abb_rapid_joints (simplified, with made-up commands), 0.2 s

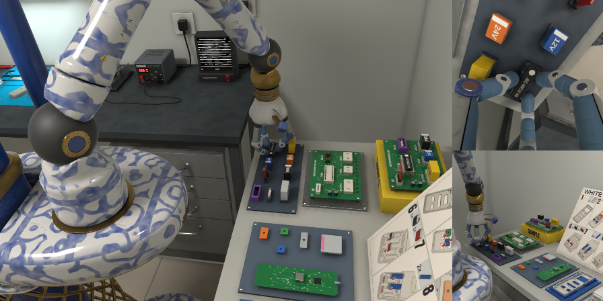R joints -48 38 -8 109 9 33 -139, 391 299 17, 0 0 -100, -99 11 0, 25, tips 0 -21 146, 17 10 146, -18 10 146. Torso joints 521. Base. Camera 446 -527 629, -16 79 -59, 99 12 -11
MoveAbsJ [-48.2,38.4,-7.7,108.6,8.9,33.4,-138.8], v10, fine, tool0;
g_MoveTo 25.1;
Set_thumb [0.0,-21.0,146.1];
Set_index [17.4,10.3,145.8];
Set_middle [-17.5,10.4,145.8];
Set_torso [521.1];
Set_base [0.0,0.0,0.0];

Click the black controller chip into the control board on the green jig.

g_MoveTo 18.6;
Set_thumb [0.0,-18.2,144.7];
Set_index [14.2,8.9,144.5];
Set_middle [-14.3,8.9,144.5];
Set_base [0.0,0.1,0.0];
